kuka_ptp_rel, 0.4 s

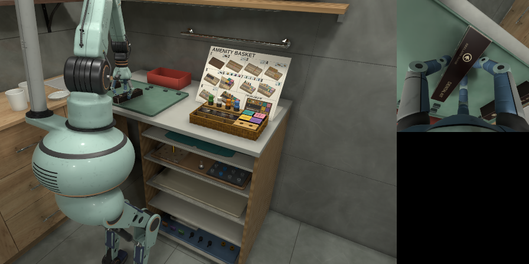R joints -30 28 114 -4 36 -55, 348 223 865, -9 -1 -100, 3 100 -2, 39, tips 0 -33 146, 20 14 145, -21 14 145. Torso joints 265. Base. Camera -613 -717 1390, 77 40 -50, 47 -88 2

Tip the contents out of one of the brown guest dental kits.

PTP_REL {A1 0.14, A2 0.30, A3 -0.53, A4 0.04, A5 0.24, A6 -0.18}
GRIP(23.8)
